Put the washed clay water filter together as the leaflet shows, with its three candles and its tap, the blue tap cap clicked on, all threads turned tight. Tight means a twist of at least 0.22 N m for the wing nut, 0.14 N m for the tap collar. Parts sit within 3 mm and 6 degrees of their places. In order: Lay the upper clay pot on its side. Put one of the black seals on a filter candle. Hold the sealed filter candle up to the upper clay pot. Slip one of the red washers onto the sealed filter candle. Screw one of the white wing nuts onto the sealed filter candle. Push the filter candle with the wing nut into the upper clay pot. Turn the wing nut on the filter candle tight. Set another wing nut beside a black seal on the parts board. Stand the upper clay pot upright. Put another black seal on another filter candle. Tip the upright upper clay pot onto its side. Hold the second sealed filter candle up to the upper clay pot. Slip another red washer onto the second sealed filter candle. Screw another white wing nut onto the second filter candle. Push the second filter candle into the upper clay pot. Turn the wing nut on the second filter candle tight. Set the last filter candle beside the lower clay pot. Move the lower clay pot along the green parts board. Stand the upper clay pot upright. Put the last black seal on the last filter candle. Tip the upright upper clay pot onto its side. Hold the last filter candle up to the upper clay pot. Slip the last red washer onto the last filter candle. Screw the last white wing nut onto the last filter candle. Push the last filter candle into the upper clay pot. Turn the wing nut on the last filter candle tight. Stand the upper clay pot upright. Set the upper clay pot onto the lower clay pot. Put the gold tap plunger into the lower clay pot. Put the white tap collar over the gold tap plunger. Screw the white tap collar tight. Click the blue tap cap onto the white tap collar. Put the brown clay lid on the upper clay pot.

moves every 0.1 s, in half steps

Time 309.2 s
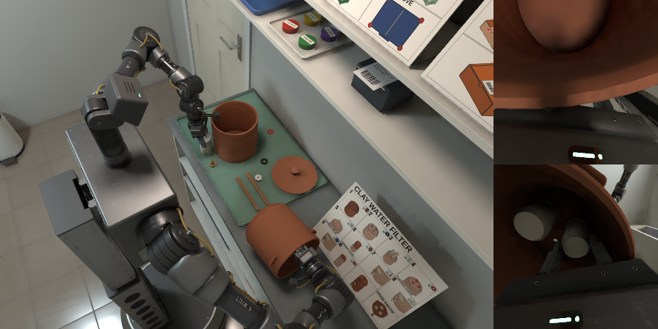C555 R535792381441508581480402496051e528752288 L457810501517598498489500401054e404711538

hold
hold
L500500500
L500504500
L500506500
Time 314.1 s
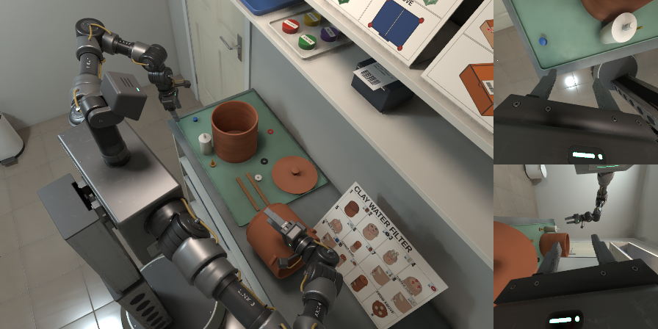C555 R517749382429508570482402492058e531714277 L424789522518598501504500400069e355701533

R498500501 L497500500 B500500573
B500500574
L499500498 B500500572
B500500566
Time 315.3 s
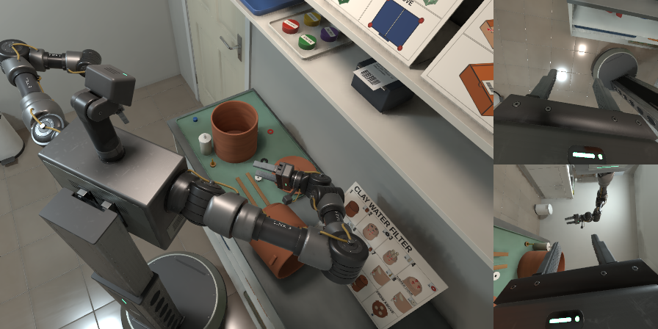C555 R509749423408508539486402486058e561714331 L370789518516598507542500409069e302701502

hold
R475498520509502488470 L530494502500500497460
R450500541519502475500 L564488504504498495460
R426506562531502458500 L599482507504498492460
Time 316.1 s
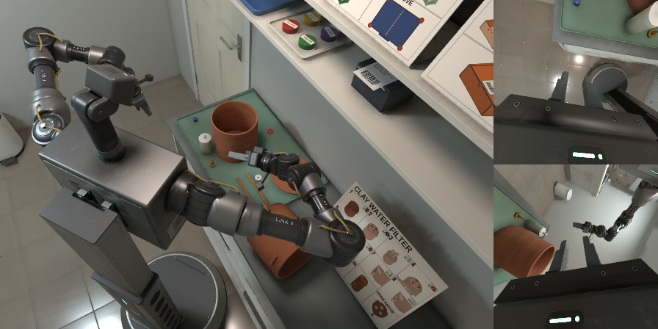C555 R487753441417533545447429455028e565727348 L400783521524596512544500410028e326695514

R430540574541492428500 L628468505506498488500
R439544575538490425500 L626466506506498488500
R446548574534488423500e484516686 L625464505506498488500
R453548574529484420500e470472707 L625462505506496488500
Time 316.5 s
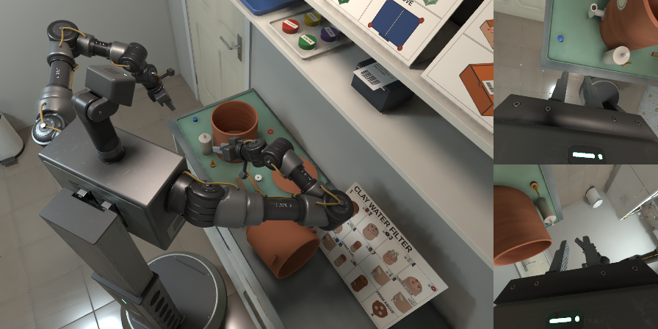C555 R474762456436556552427477436028e564736381 L426776522531594517545501411028e346692518

R462546569524480416500e446440718 L625462505506496488500
R473542566519478413500e427402720 L625462505506498488500
R483536563513474412500e399358706 L626464506506498488500
R497530558505472411500e375322685 L627476508506498488500
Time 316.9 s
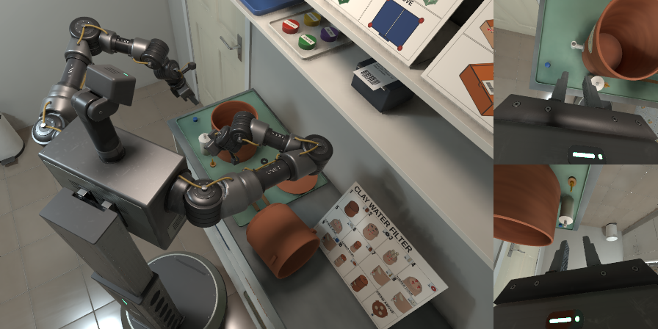C555 R467771469466577555440527425028e550719422 L451769524538590521547500412028e366689517

R511524554496470410500e349310651 L621488510506498488500
R528512546487466411500e343320608 L593510512505498491500
R540506540479462413500e338338572 L563532512504498492500
R558492533469458418500e354362539 L534530512
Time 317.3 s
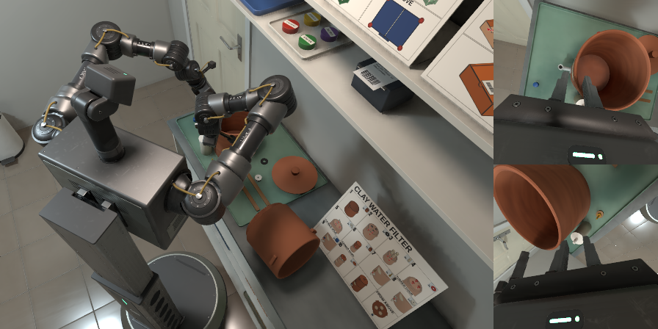C555 R472775479506588547484547413028e520684445 L471770526543587524548500413028e382692515

R571484526463456422500e387410521 L513522507
R585474518455452431500e432446507
R591476510452450441500e460468500
R582488508460454458500e479480499
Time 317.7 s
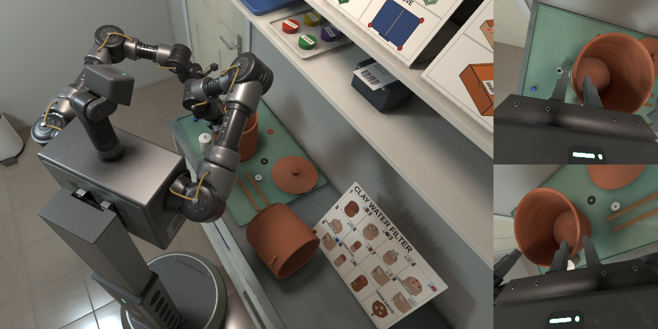C555 R488770484538588529532517407028e504670447 L473773527544586524549500413028e384695515

R560508506470464475500
R532516506484480489500
R515516503 L498502501
R505508504
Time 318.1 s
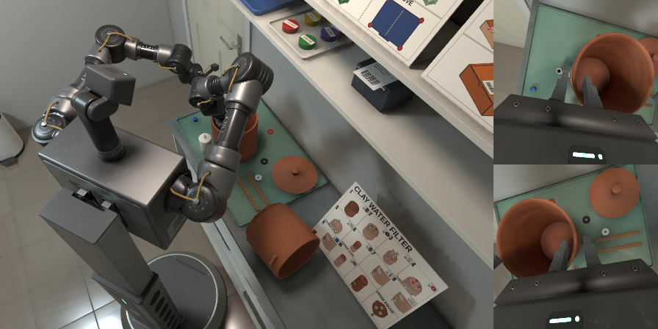C555 R496772485543587524549500413028e504670447 L473773527544586524549500413028e384695515

hold
hold
hold
hold
R506526505499500498500 L508524507
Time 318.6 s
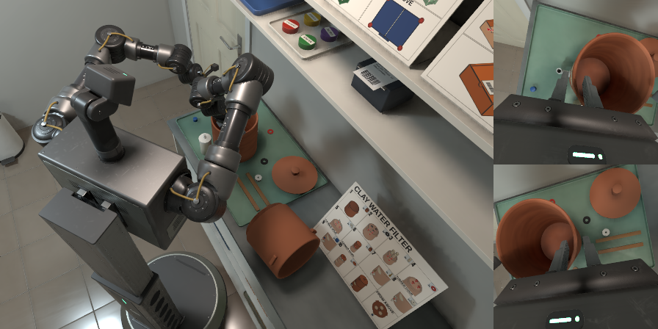C555 R496773486543587524549500413028e504671448 L473773527544586524549500413028e384695515

R514550512 L517548512
R525566516 L528566516
R533564520 L533566520
R532558516 L529558515
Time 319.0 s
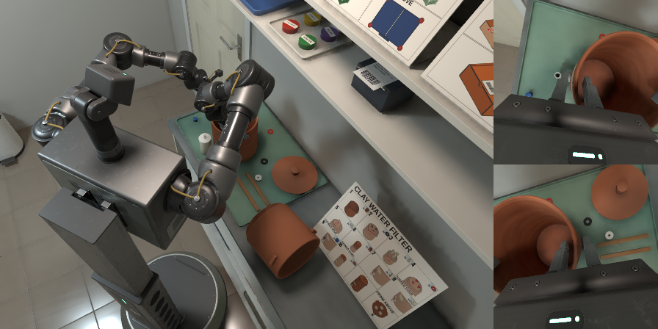C555 R501784489544587524549499413028e506680451 L478784531544587524549500413028e389703514

R524546512 L523544510
R511524504 L514522505
R503508500 L501508502
L497500500500500500500
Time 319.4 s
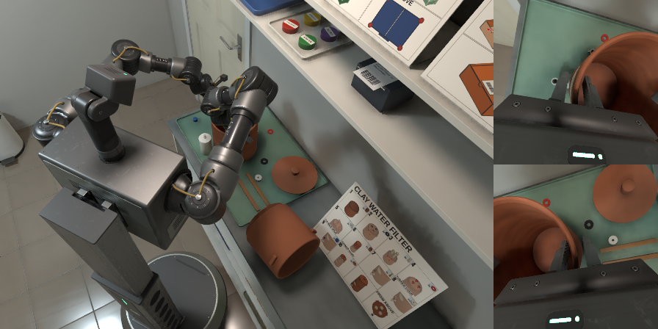C555 R504790490544587524549499413028e508686452 L481790532544587524549500413028e393708513

hold
hold
R500498500500500500472 L503498500500500500472
R500498500e493494500
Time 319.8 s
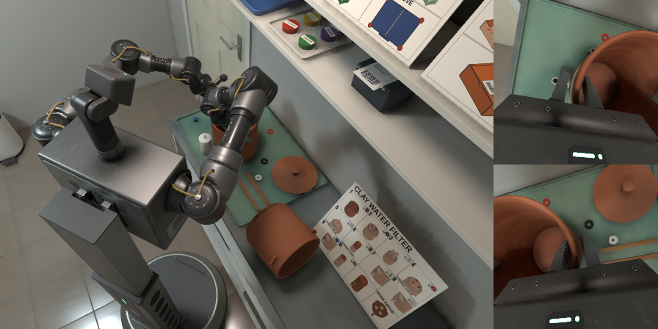C555 R504790490544587524549499413028e508686452 L481790532544587524549500413028e393708513

L500498500
hold
hold
hold
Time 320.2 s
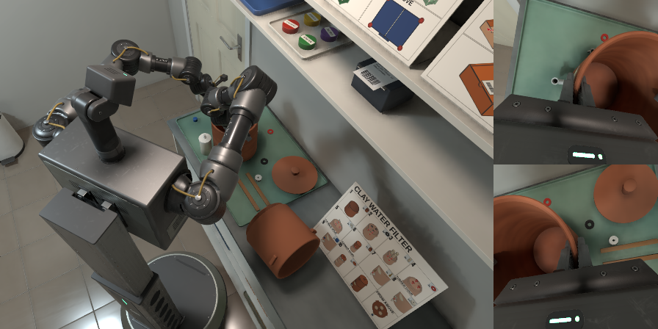C555 R504790490543587525550500413010e508685452 L481790532544587524548500412010e393708513

hold
L497500500500498500500
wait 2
R500492497 L498492501
R500484497 L498484501
R500474497 L498474501
R500464497 L497462500
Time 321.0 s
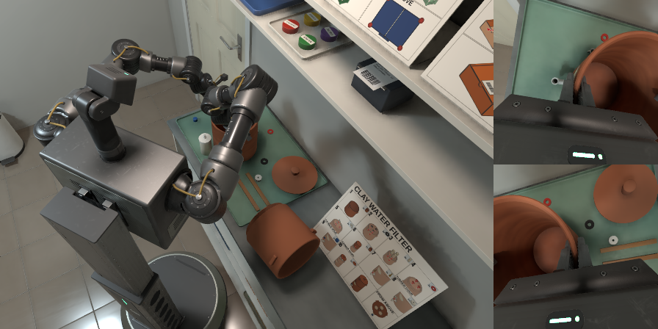C555 R504789491543587524550499413010e508684451 L481790533543587523548499412010e393707513

R499458496 L498456497
R497460492 L496456495
R498460494 L498458497
R498462497 L497460500
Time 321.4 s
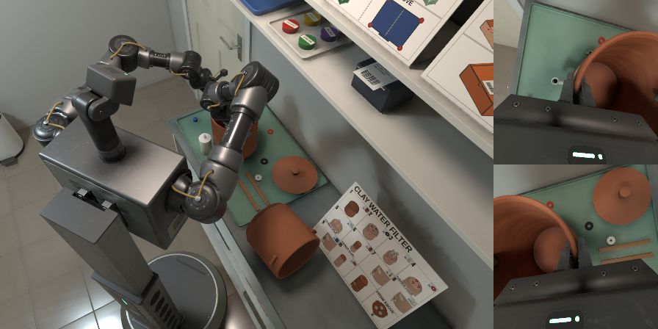C555 R504783491543587524550500413010e509679449 L481783532543587523548500412010e392703513

R500462497502502499500 L497460500
R499462496 L497460500
R498462494 L498460497
R498462494 L496460495
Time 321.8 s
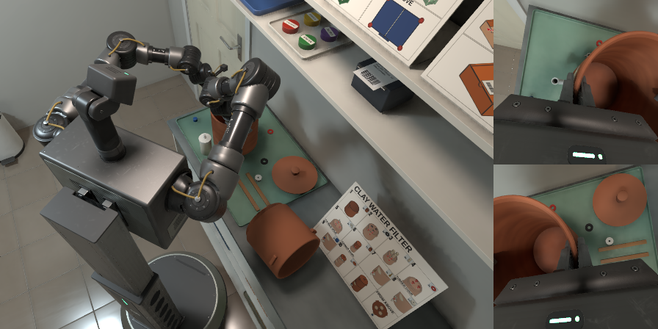C555 R504777491543587524550500413010e509675447 L481777532544587523548500412010e392699513

R496462495 L496460498e498472497
R498462497 L496460498e499468496
R496462495 L496462498
R498462494 L496460498
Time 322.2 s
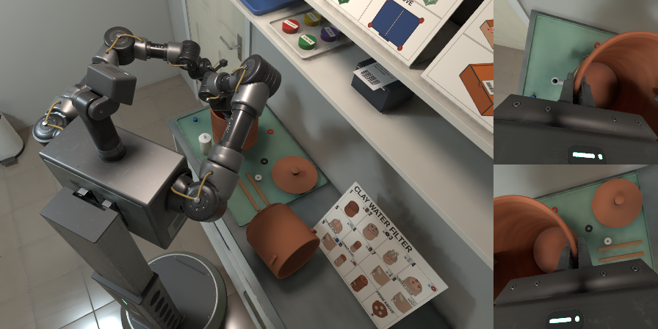C555 R504771491543587524550500413010e509671445 L481771533544587523548500412010e391694512

R498462494 L496460495
R498462494e495472486 L496460498
R498462494e492472486 L496462498
R496462495 L496460498
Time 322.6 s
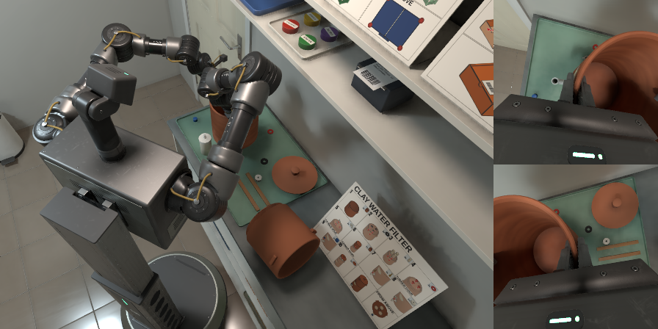C555 R504765491543587524550500413010e509666443 L481765532544587523548500412010e391691512

R496462495 L495462496
R496462498 L494462499
R496466511502498499500 L486466508502492499500
R491472527502492499500 L475470520502488499500
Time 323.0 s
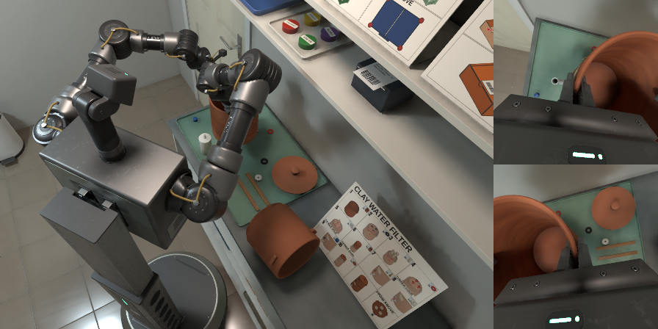C555 R504759492543587525551499414010e508662441 L481760533543587524549499413010e390688511

R486480544502486499500 L462478532502482499500
R480482553500484500500 L455486540500480500500
R480486559500482500500 L450492543500478500500
R478488560501482502500 L449486542501478502500
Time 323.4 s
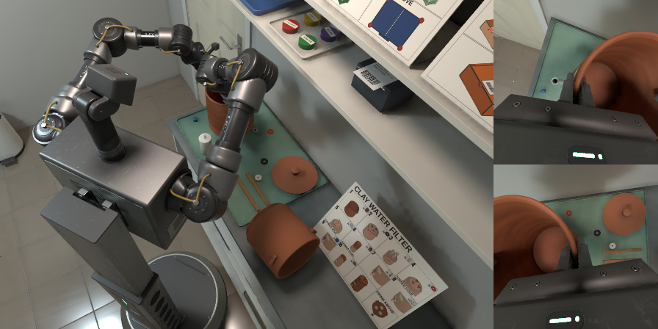C555 R501757503540587529561499421010e506664443 L473758541541587528559499420010e385687513

R480492559503482500500 L451486538503478500500
R481490557503482500500 L452486537503478500500
R483492556502482499500e475514520 L454490535502478499500
R481492560500482500500e472514519 L454490538500478500500
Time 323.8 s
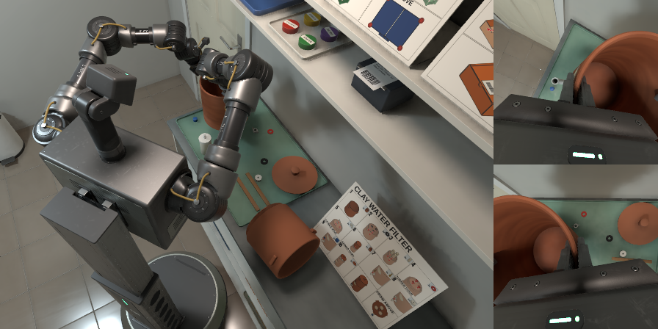C555 R498757514535587535571500429010e502667446 L465757548536587534569500428010e380687514

R481492560502484499500e470516520 L454490538501478502500
R481492560502484499500 L455490537501478502500
R481490560502482499500e478532524 L454490535502478499500
R480492556502484499500 L456492531500480500500
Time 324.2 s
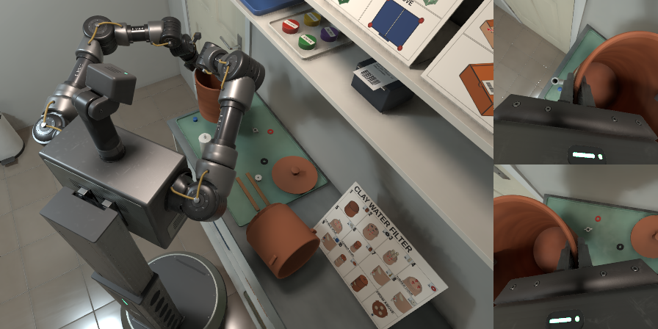C555 R493757529529587540581500441010e498672450 L456757557530587540580500440010e376687515

R485500542502488499500 L465498524501484502500
R490510526502494499500e491534517 L475508514501488502500
R496516508502498499500 L486514501
R500516497 L494514495
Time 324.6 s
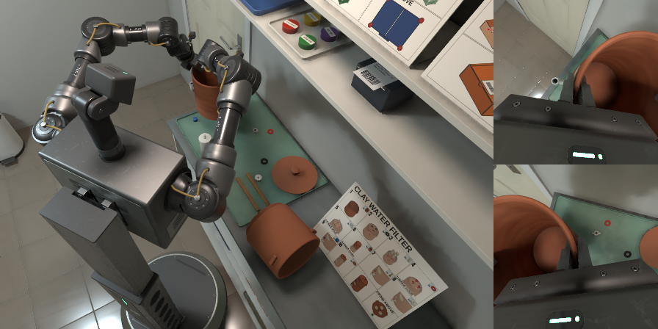C555 R491760537526587543585500448010e496678453 L451760562527587542584500446010e374689516

R504514492 L497514492
R501514492 L497514492
R500514493 L495514494
R500516493 L494514495
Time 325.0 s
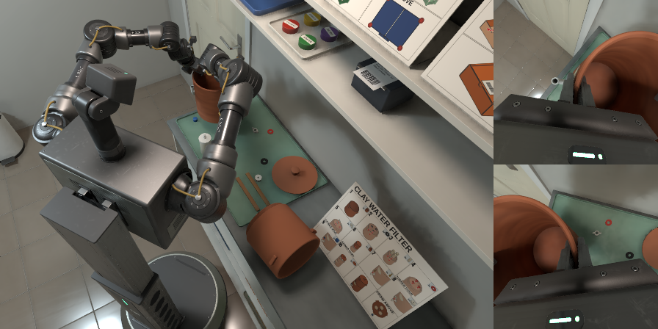C555 R491765536526587543585500448010e497682454 L451765562527587542584500446010e375692517

R501516494 L495516494
R502516493 L495516494
R501516492 L495514494
R501514492e505524506 L495514494
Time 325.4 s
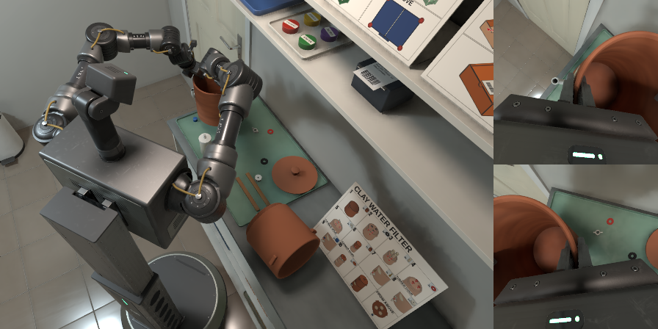C555 R491770537526587543585500448010e497685455 L451770562527587542584500446010e375695517

R501516492e509534508 L494514492
R502516493e506530508 L495516494
R502516493e500522507 L496516495
R502516493e495514506 L495514494
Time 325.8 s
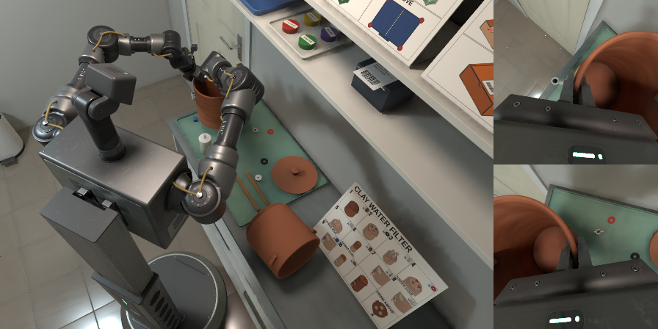C555 R491775536526587543585500448010e499691456 L451775562527587542584500446010e375698518

R500516493e494512505 L494514492
R501514492 L494514492
R501514492 L495514494
R502514493 L496514495
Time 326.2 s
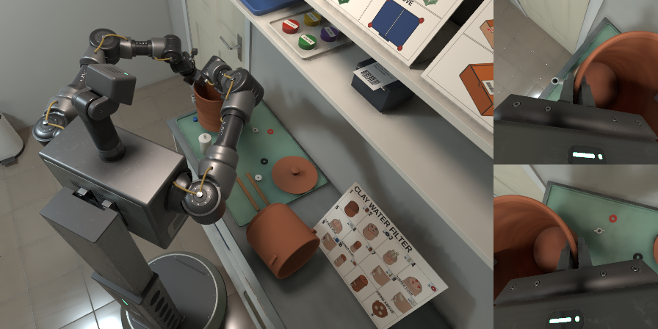C555 R491780536526587543585500448010e499693457 L451780562527587542584500446010e375701518

R502516493e502530506 L496516495e504508502
R502516493 L495516494e504504499
R501516494 L494514495
R502516493 L495514494
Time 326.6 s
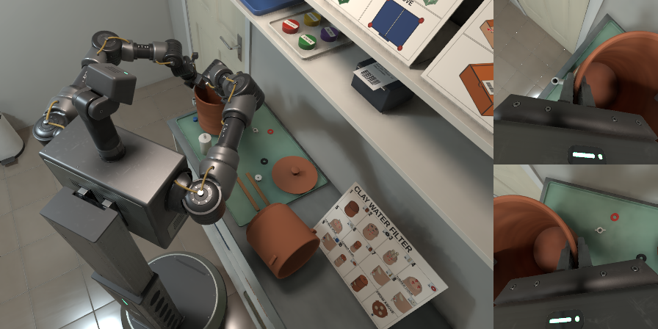C555 R491785536526587543585500448010e500699457 L451785562527587542584500446010e376703518

R502514493 L495514494
R502514493 L495514494
R501512494 L494510495
R501506494 L495504496
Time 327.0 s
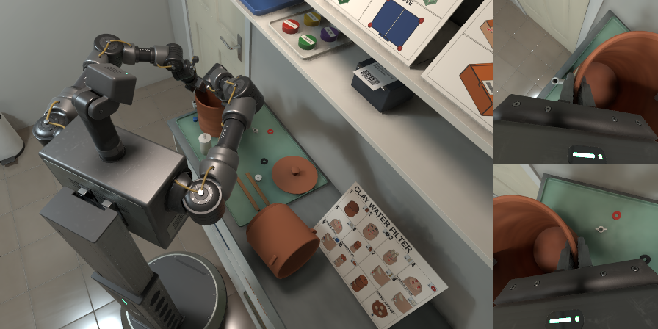C555 R491790536526587543585500448010e499702458 L451790562527587542584500446010e377706518

L496498495
L495494494
hold
hold
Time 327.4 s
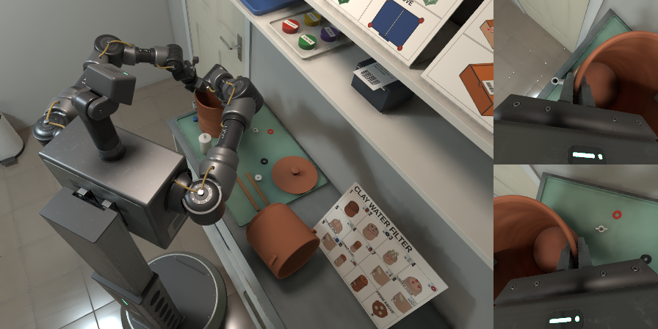C555 R491790536526587542585500448010e499702458 L451790562527587542584500446010e377707518

hold
L498490494500500500500
hold
hold
R501494494
L498490494
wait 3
L499496496500500500516
hold
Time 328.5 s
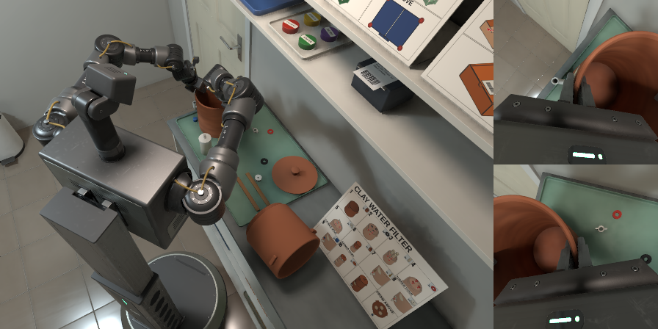C555 R491790536526587542585500448010e499702458 L451790562527587542584500446010e377707518

hold
hold
L497496492
R499494498 L488478484500498500500
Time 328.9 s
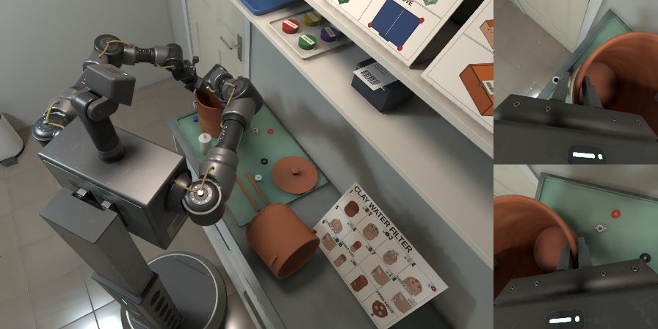C555 R491790536526587542585500447010e499703458 L451789561527587542584500446026e377706518

L479452473
L474426460
L473412448
L479412433
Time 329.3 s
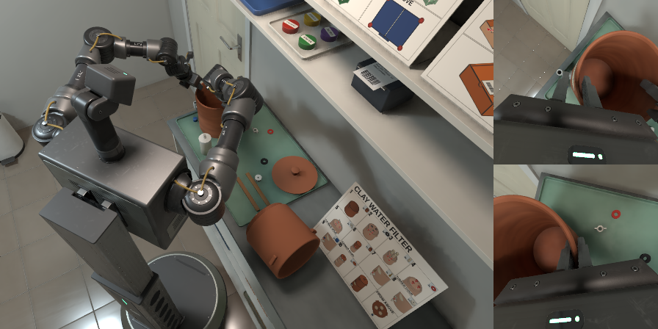C555 R491790536526587542585500447010e499703458 L446777554527586542585500447026e370698518

L486418420
L491420413
L492426418e502434483
L492438430e507430480
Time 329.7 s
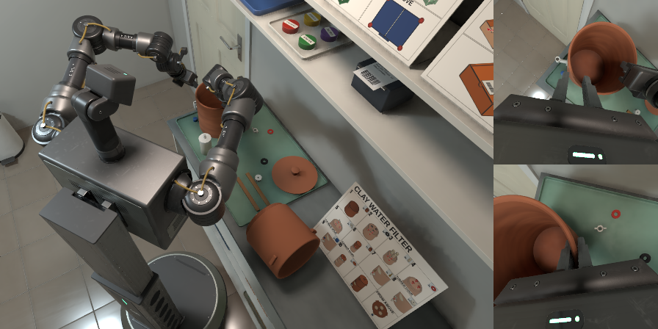C555 R491790536526587542585500447010e499703458 L444761539527586543585500447026e368686516

L494456449e509438478
L496476472e506462485
L499492488
hold
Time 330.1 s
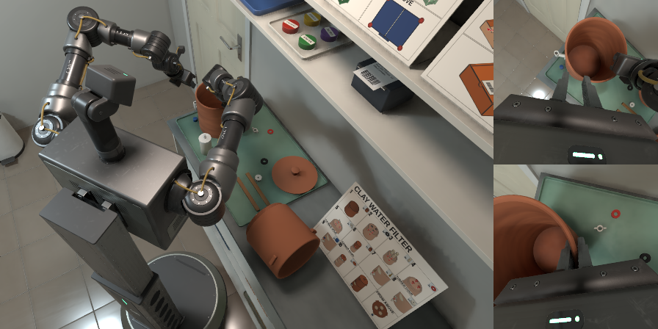C555 R491790536526587542585500447010e499703458 L444755532527587542585500447026e369677513

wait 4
L498498497
hold
hold
R498492497500500500500
hold
hold
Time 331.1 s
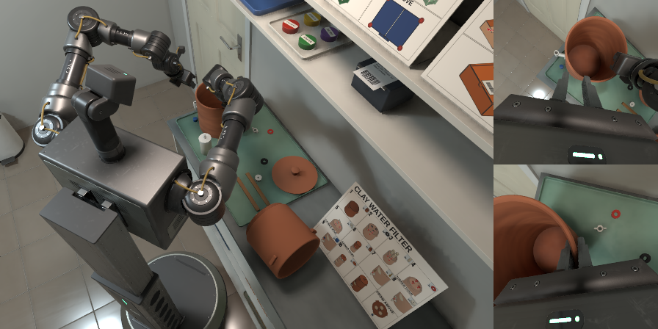C555 R491790536526587542585500447010e499703458 L444755532527587542585500447026e369677513

hold
hold
R499498498500500500516
hold
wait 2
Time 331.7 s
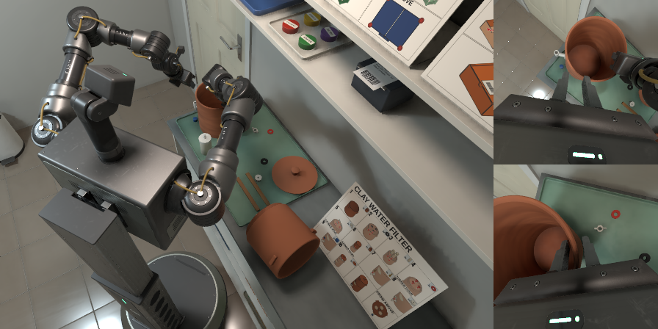C555 R491790536526587542585500447026e499703458 L443755532527587542585500447026e369677513

R494484489500500500500 L500500500
R481444472
R473406458
R472386454
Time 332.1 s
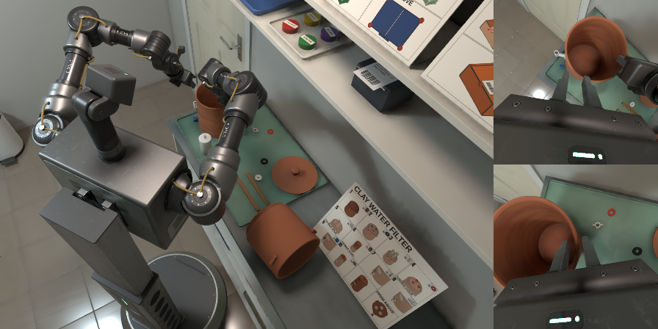C555 R487777530526587543585500447026e501694456 L444755532527587542585500447026e369677513

R476380455
R481380459
R487404470e498424474
R493446485e493454485
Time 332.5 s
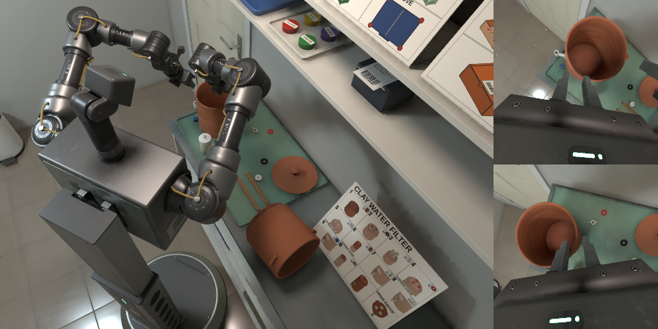C555 R484756523526586543585500447026e503678451 L444755532527587542585500447026e369677513

R498482494e495484496
hold
hold
hold
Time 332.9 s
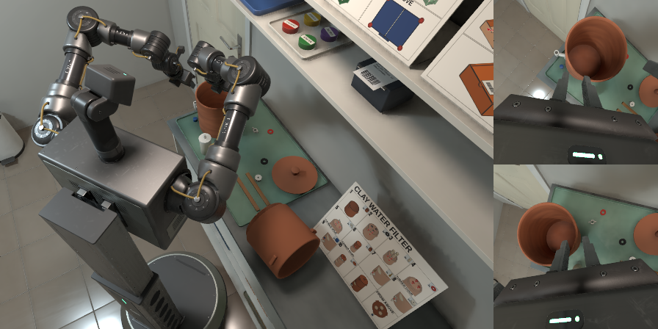C555 R484755523527587542585500447026e503676450 L444755532527587542585500447026e369677513

hold
hold
R502500499
R502500499
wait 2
